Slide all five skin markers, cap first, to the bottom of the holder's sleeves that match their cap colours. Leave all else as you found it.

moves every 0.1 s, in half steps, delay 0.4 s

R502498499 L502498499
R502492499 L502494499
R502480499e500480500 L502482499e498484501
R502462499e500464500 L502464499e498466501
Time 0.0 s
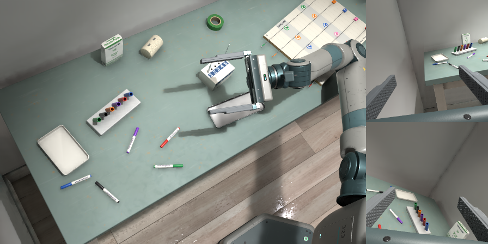C564 R550725383402507480479462590128e683752437 L503749239448509585586504552128e583811157

R503444498e500444500 L502444499e497448499
R503434498e500432500 L502432499e495438499
R503432498e500430500 L502432499e495436499
R502434499e500434500 L502436499e496438500
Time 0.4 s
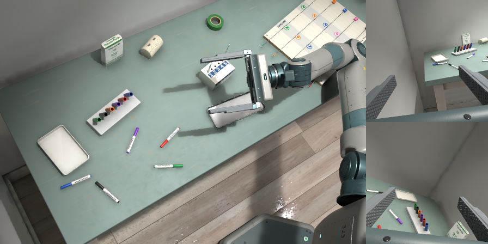C564 R550723383402507480479462590128e683752438 L503748239448509585586504552128e582810157

R503440501e500440500 L502440499e498442501
R503440501e500442500 L502440499e498444501
R503444501e500444500 L502444499e501446502
R502454499e500454500 L502454499e508452505
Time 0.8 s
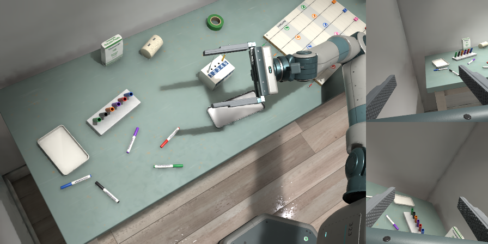C564 R550714382402508480479461590128e683742438 L503738239448509585586504552128e582801157

R502470499e499470498
Re499482498
hold
L501496497
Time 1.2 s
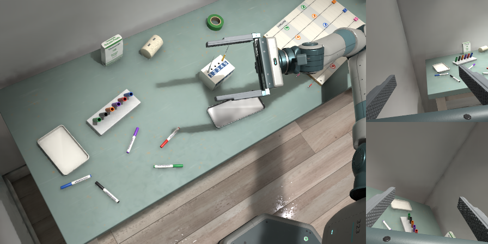C564 R550705383402508480479462590128e683733438 L503729239448509585586504552128e582792157

hold
hold
hold
hold
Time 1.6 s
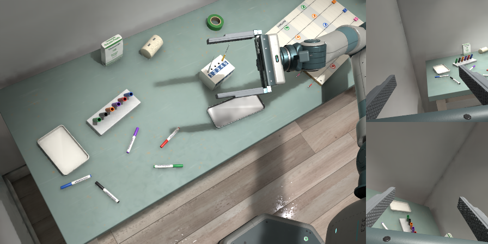C564 R550703383402508480479462590128e683730437 L503727239448509585586504552128e583788157

hold
R502502499
R499506503499500498500
R496510505500500496500e497502502
R493514509499500494500e497502502
R492520510498502492500e488504500
R490526511498502492500e491506501
R488532512497502490500e488508500
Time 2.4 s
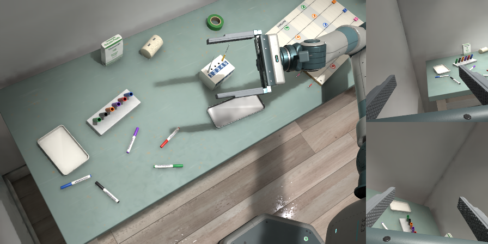C564 R550703383402508480479462590128e683730437 L503727239448509585586504552128e583788157

R486536511497500488500e484508500
R484540512496500486500e481508500
R483544510498498485500e485508502
R482550508497498483500e477510500
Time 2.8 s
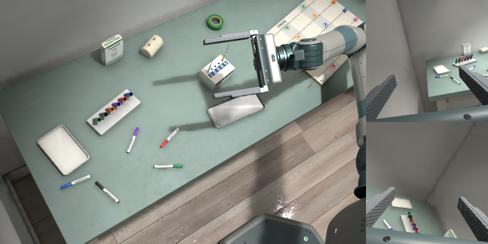C564 R548706384402511481478463590128e682731437 L503727239448509585586504552128e583788157

R481554507497498483500e477510500
R480558505498496480500e472510500
R479562501497494479500e470510501
R478566499498494478500e469510502
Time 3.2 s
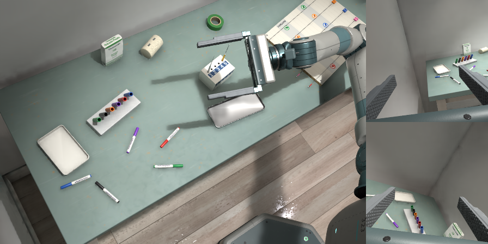C564 R546712386403518481476467591128e679733438 L503727239448509585586504552128e583788157

R478566494498492478500e463508501
R480568489498492478500e463508501
R482568485500490477500e458510499
R482568481500488477500e459506501
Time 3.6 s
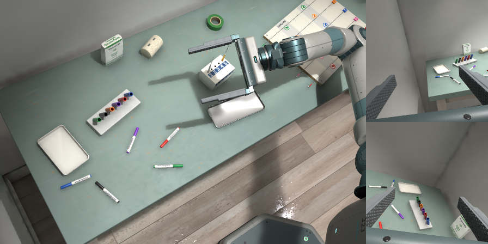C564 R542721387406527478471471591128e676735438 L503727239448509585586504552128e583788157

R482568478502486476500e451502499
R486568476502486476500e453498500
R488566475502484476500e453496500
R491564473504484475500e454490501
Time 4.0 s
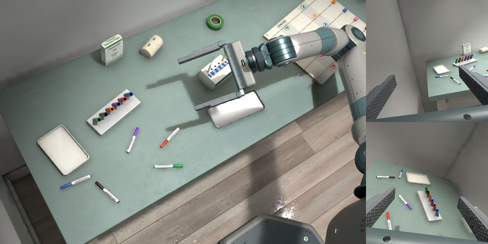C564 R538732386411538474464476590128e671736438 L503727239448509585586504552128e583788157

R494560474504484475500e451490499
R495556473504482475500e451488499
R499554475505482476500e455484499
R500550477506482478500e458480499
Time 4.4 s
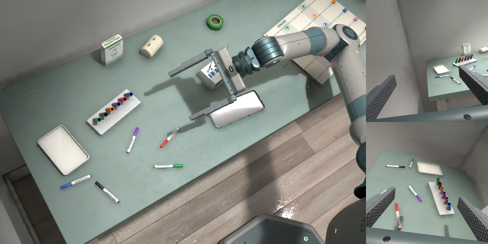C564 R536743383419549468454481587128e664736438 L503727239448509585586504552128e583788157

R504546479506482478500e457478498
R505542481506484478500e460476498
R507538484507484480500e459474497
R509534488508484482500e464470498
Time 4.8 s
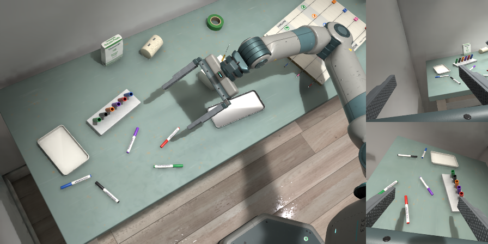C564 R534753379430560462444486582128e657733438 L503727239448509585586504552128e583788157

R509530492508486482500e463472496
R510526494506486483500e465472495
R510522497507488484500e470470497
R512520500505488485500e472472496
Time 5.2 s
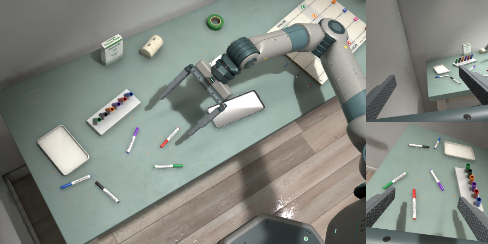C564 R535760376441569458435491576128e651730438 L503727239448509585586504552128e583788157

R512516500506490487500e477476497
R511512503505492488500e483476498
R511510503504492491500e482478497
R509508504504494491500e485480497
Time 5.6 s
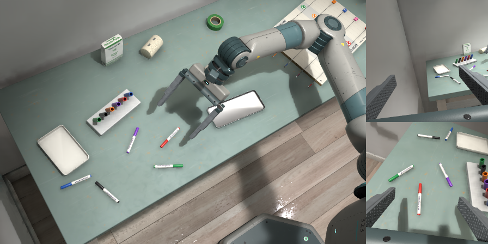C564 R536765375451575456429495570128e646725437 L503727239448509585586504552128e583788157

R509506504503494494500e485480497
R508504502503496494500
R506502503
R504500502502498496500
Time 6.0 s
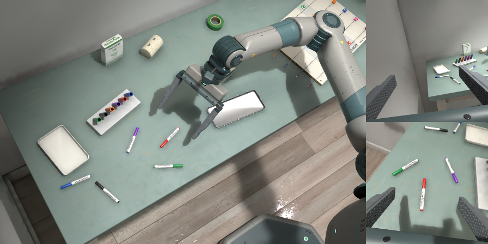C564 R537768376459580456425498566128e644721437 L503727239448509585586504552128e583788157

hold
hold
hold
hold
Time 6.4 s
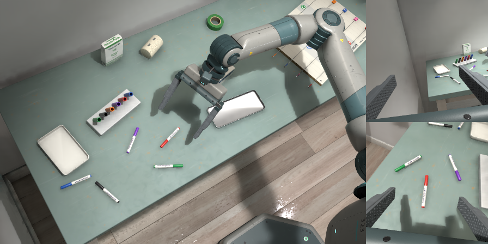C564 R538769376463582456423500564128e642719437 L503727239448509585586504552128e583788157

hold
hold
R503496498
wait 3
R499516491500500500460
R495534484500500500460
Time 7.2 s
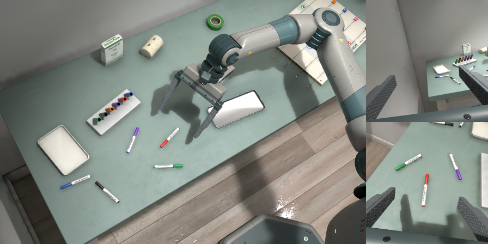C564 R539769376464582456423500564128e642718437 L503727239448509585586504552128e583788157

R493548481500500500460
R495552484500500500460
R498546489498500501460
R501540495500500500476e495508499
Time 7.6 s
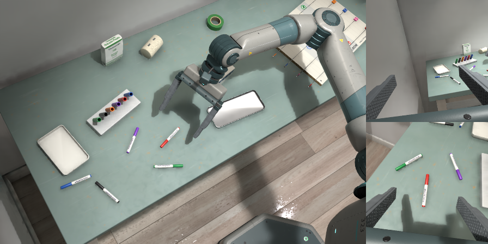C564 R539770376464582456423500564108e642718437 L503727239448509585586504552128e583788157

R501530497
R502522499501500502500
hold
R502506499
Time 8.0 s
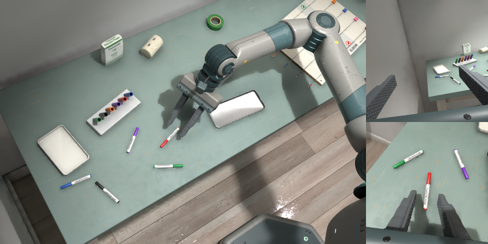C564 R538778374464582456423500564031e640721436 L503727239448509585586504552128e583788157

R502502499500500500500
R502500499500500500470
hold
hold
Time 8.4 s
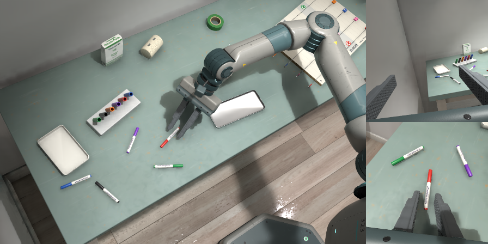C564 R538782373464582456423500564030e640722436 L503727239448509585586504552128e583788157

hold
hold
hold
R498476501499502498500
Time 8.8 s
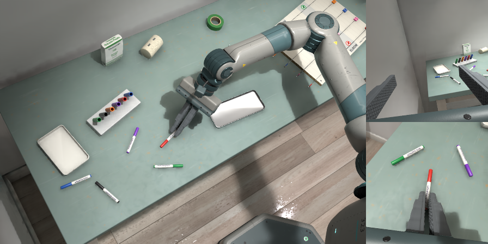C564 R538782373464582456423500564008e640722436 L503727239448509585586504552128e583788157

R495454503497506495500
R484432505487524487500
R476422507477544476500
R468424509469560467500
R465430511466566462500
R463440512464568459500
R461446513464568459500e465474488
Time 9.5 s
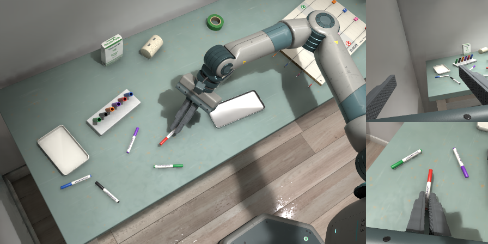C564 R537777374464582456425503567008e639720436 L503727239448509585586504552128e583788157

R461452513464570459500
R461454513464570459500
R461458513464570459500
R461462513463568457500
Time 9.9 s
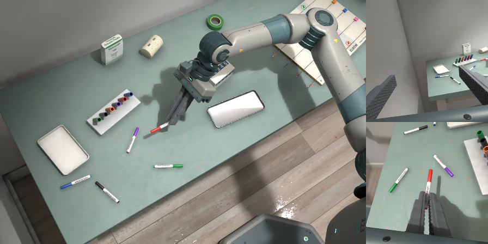C564 R531766376464581454454528584008e635717435 L503727239448509585586504552128e583788157

R461466516465568456500
R458468515464568454500
R458470515464568454500
R458472515464568454500
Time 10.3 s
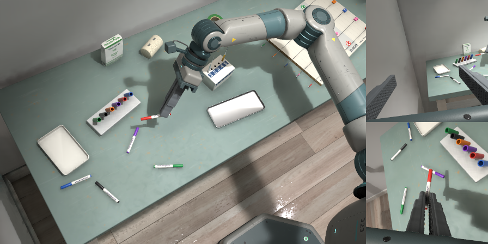C564 R525759378465580451496551586008e630713433 L503727239448509585586504552128e583788157

R459476517465566453500
R459480517465566453500
R457486518465566453500e459482478
R457490518465564453500
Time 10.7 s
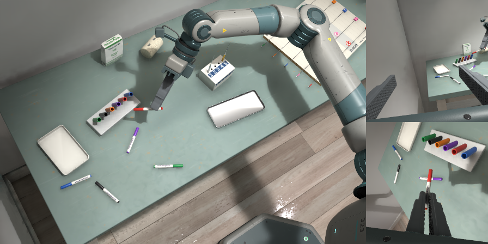C564 R518754381465578448540563567008e625711431 L503727239448509585586504552128e583788157

R460496519470558457500
R466502518474548464500
R472512516483532475500
R477518516
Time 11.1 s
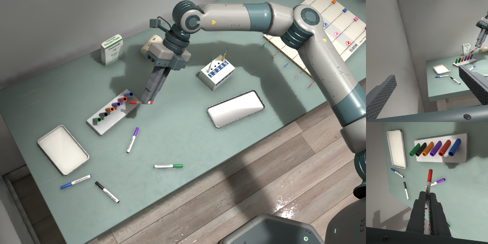C564 R512751384466576445574558534008e619709428 L503727239448509585586504552128e583788157

R486516511497508495500
R492508507499504498500
hold
hold
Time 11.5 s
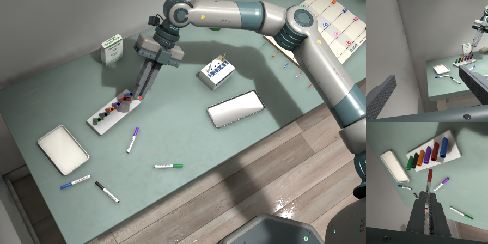C564 R506751386466575443590543503008e613707425 L503727239448509585586504552128e583788157

hold
hold
R504500502500502500500
R505502504499502498500
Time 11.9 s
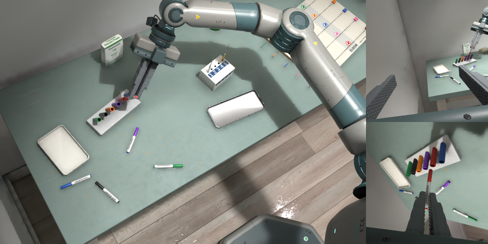C564 R504754388466575443591541499008e611708424 L503727239448509585586504552128e583788157

R504506507
R500508507
R497510506
R496512505
R498512504
R498512504
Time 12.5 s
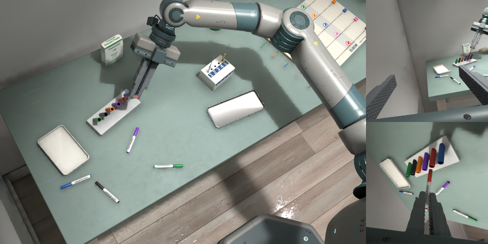C564 R504754389466575443592540498008e612708424 L503727239448509585586504552128e583788157

R496512505
R496512505
R496512505
R496512505
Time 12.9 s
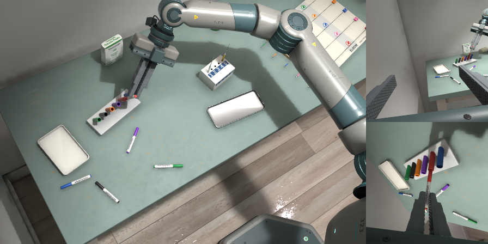C564 R503756390466575443592540498008e611710424 L503727239448509585586504552128e583788157

R496512505
R496512505
R496512505
R498512504
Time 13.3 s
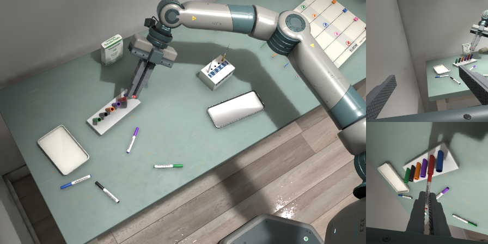C564 R502758391466575443592540498008e610711423 L503727239448509585586504552128e583788157

R498512504
R496512505
R496510505
R496510505
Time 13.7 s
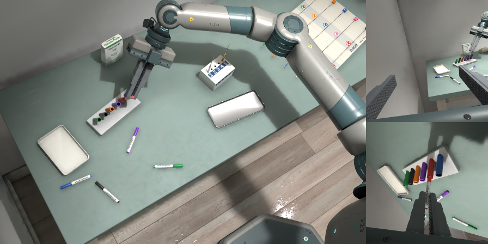C564 R501761391466575443592540498008e609712423 L503727239448509585586504552128e583788157

R496510505
R498510504
hold
hold
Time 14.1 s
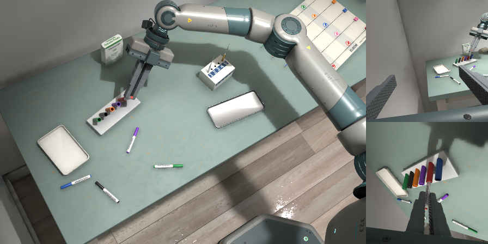C564 R500763392466575443592540498008e608713422 L503727239448509585586504552128e583788157

hold
R500502500500500500510
R500502500500500500507
hold
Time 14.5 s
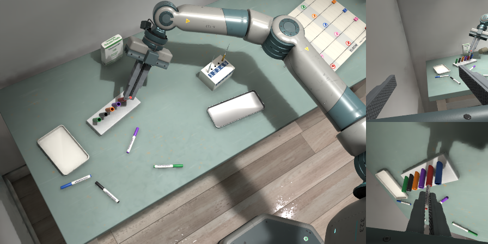C564 R500764393467575443592540498008e607714421 L503727239448509585586504552128e583788157

hold
hold
hold
hold
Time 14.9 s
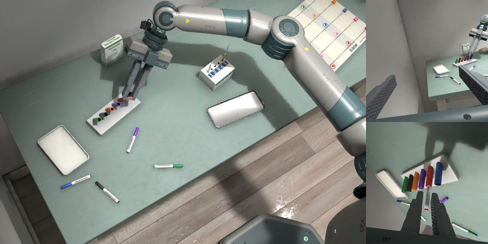C564 R499765393467575443592540498015e607714421 L503727239448509585586504552128e583788157

R507488508
R511474514501498502500
R513458513507490512500
R509448504514480524500
R498448478525464539500
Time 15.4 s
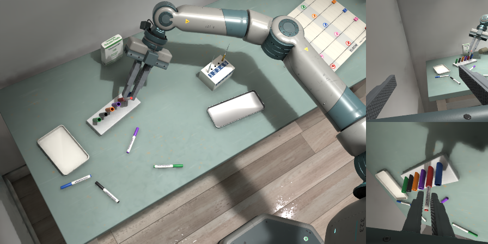C564 R499765393466575443592540498015e607714421 L503727239448509585586504552128e583788157

R486454453534454550500
R475468429541446557500
R465480414544444560500
R460490405546442559500
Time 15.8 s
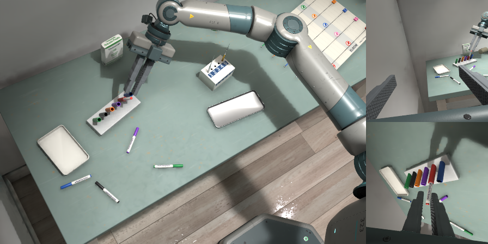C564 R501759395465575444588546506015e609712423 L503727239448509585586504552128e583788157

R458498397548442558504e470494481
R456506394551442556500e465498476
R454512390554442556505e458500472
R452518387553442555500e449506465
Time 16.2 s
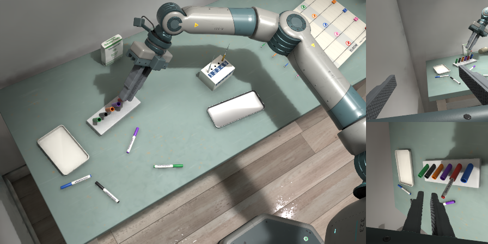C564 R496755384458575449565564541015e610711423 L503727239448509585586504552128e583788157

R452526387555442554505
R451534385555442551500
R449542386559442549500
R449552386561442548500
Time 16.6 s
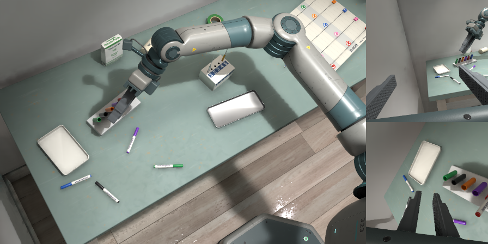C564 R489756368450575456527562574024e605710420 L503727239448509585586504552128e583788157

R450562392560444546500
R457568407554452540500
R465568425542462531500
R475560450528476520500e461520458
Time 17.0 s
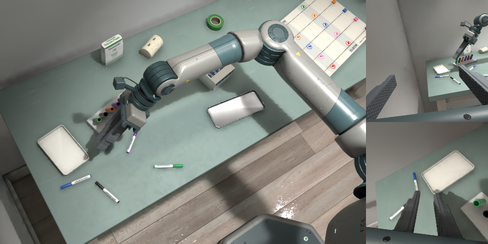C564 R480762350443573462486537592029e597711414 L503727239448509585586504552128e583788157

R484550470
R492532486
hold
hold
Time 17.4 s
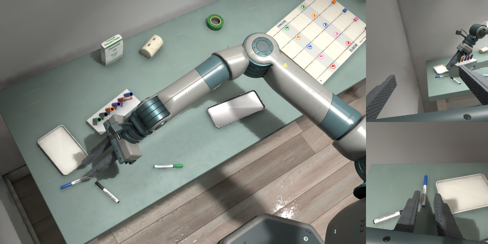C564 R473773336438571467458505590029e587715405 L503727238448509585586504552128e583788157

hold
hold
hold
hold
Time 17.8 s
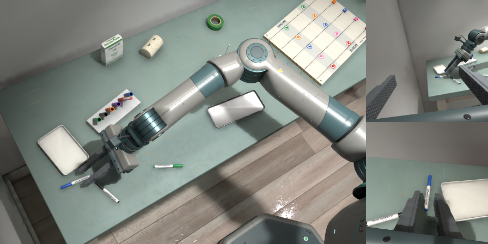C564 R471778334437571468454499589029e584717401 L503727238448509585586504552128e582788157

hold
R504498502
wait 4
R500506500500502500500
R498512501499504498500
R498516501
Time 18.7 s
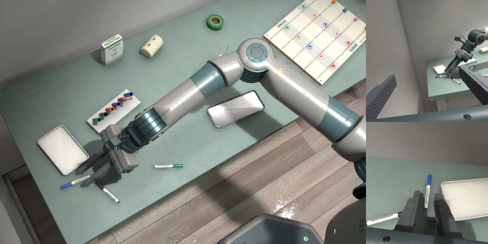C564 R472778334437571468454500589029e584717402 L503727238448509585586504552128e582788157

R499514503
R501510502
R501506502
hold
hold
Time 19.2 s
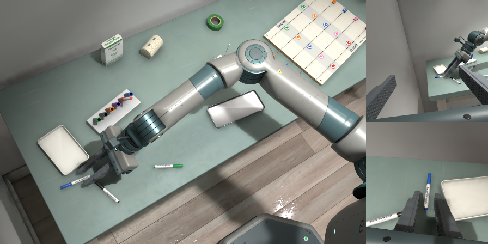C564 R471780334437571469456500590029e584718401 L503727238448509585586504552128e582788157

hold
R503498501498500501471
hold
hold
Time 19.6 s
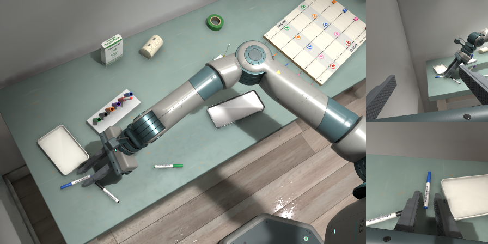C564 R471781334437571469456500590029e584719401 L503727238448509585586504552128e582788157

hold
hold
hold
R504476502
